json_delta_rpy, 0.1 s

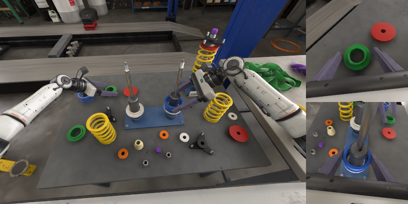R 481 -120 841, 0 70 -71, 100 0 0, 82. L 675 226 742, 50 -50 -71, -70 -71 0, 100. Base. Head -3 52. Camera 145 -5 1282, 61 -4 -79, -6 -100 0

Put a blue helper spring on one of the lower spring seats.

{"right": {"grip": 0.77}, "left": {"grip": 0.58}}
